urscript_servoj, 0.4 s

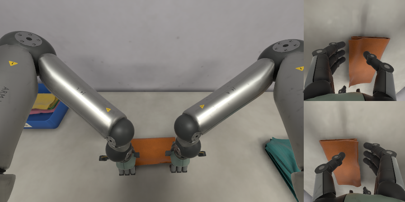R joints 101 19 -124 140 -65 -22 23, 318 -109 65, 13 0 -99, -99 -4 -13, 46, tips 0 -33 145, 23 31 147, 0 31 147, -23 31 147. L joints 104 13 -126 140 -63 -21 32, 309 101 66, 14 1 -99, 99 4 14, 46, tips 0 32 145, 23 -31 147, 0 -31 146, -23 -31 147. Torso joints 745. Base. Head 0 48. Camera 134 -1 670, 67 0 -74, 0 -100 0
servoj([1.7652, 0.3277, -2.1565, 2.4375, -1.1319, -0.3813, 0.3992]) # right
rq_move(161) # right
set_thumb([0.000, -0.033, 0.145]) # right
set_index([0.023, 0.031, 0.147]) # right
set_middle([0.000, 0.031, 0.147]) # right
set_ring([-0.023, 0.031, 0.147]) # right
servoj([1.8106, 0.2250, -2.1909, 2.4476, -1.0966, -0.3720, 0.5660]) # left
rq_move(162) # left
set_thumb([0.000, 0.032, 0.145]) # left
set_index([0.023, -0.031, 0.147]) # left
set_middle([0.000, -0.031, 0.146]) # left
set_ring([-0.023, -0.031, 0.147]) # left
set_torso([0.745])
set_base([0.000, 0.000, 0.0000])
set_head([-0.0016, 0.8371])

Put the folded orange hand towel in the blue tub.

servoj([1.7075, 0.3022, -2.1787, 2.3814, -1.1173, -0.4252, 0.3724]) # right
rq_move(168) # right
set_thumb([0.000, -0.031, 0.145]) # right
set_index([0.023, 0.029, 0.147]) # right
set_middle([0.000, 0.029, 0.147]) # right
set_ring([-0.023, 0.030, 0.147]) # right
servoj([1.7550, 0.2096, -2.2185, 2.3904, -1.0820, -0.4130, 0.5278]) # left
rq_move(167) # left
set_thumb([0.000, 0.031, 0.145]) # left
set_index([0.023, -0.030, 0.147]) # left
set_middle([0.000, -0.030, 0.146]) # left
set_ring([-0.023, -0.030, 0.147]) # left
